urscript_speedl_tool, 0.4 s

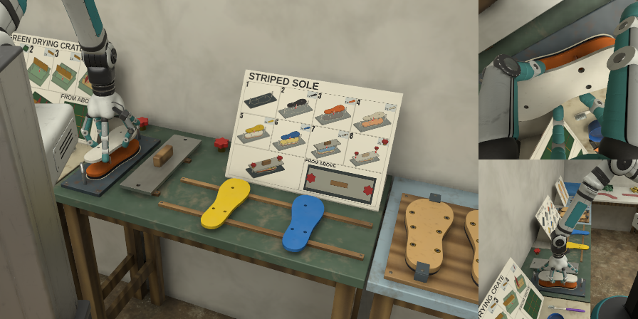R -354 692 1231, 0 100 0, -98 0 22, 67, tips 0 -41 146, 105 -34 136, 24 34 147, -24 33 147, -108 -35 134. Base. Camera 767, 1 52 85, 100 -1 0

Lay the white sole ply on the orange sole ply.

speedl(in_tool([-0.004, -0.004, 0.020, 0.00, 0.00, 0.02]), a=5)
rq_move(152)
set_thumb([0.000, 0.000, 0.000])
set_index([0.000, 0.000, 0.000])
set_middle([0.000, 0.000, 0.000])
set_ring([0.000, 0.000, 0.000])
set_little([0.000, 0.000, 0.000])
set_base([0.000, 0.000, 0.000])
